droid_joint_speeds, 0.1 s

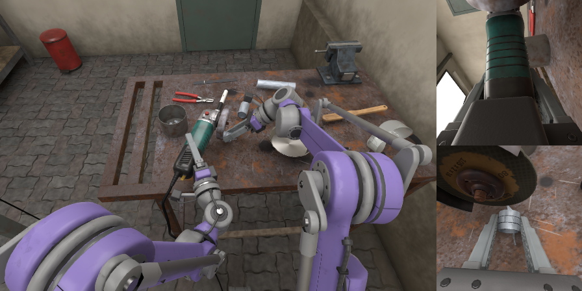R joints 7 32 113 47 86 104, 548 -76 26, 6 71 -70, 91 -33 -26, 35. L joints -35 18 156 -101 52 5, 452 54 110, 96 29 1, -1 8 -100, 59. Torso joints 280. Camera 33 -5 665, 59 -4 -80, -7 -100 0

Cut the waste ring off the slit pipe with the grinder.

[0.00, 0.02, 0.01, 0.01, 0.06, 0.05, 0.38, 0.00, -0.01, 0.00, 0.00, 0.00, 0.01, 0.38, 0.000]
